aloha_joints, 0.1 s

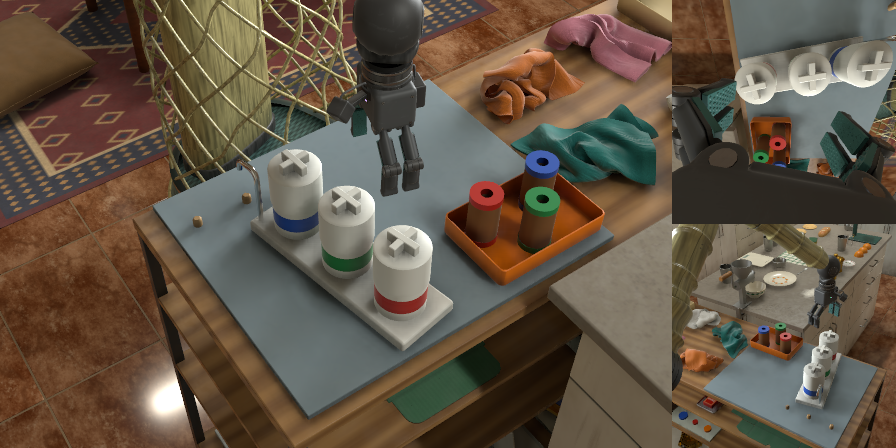R joints 120 -1 -43 90 50 -51 65, 745 -561 1079, -1 0 -100, -81 59 1, 112. Torso joints 817. Camera 1242 -1319 1940, -41 53 -74, 81 59 -2
[2.086, -0.019, -0.743, 1.572, 0.872, -0.886, 1.138, 1.00, 0.817]

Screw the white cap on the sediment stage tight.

done
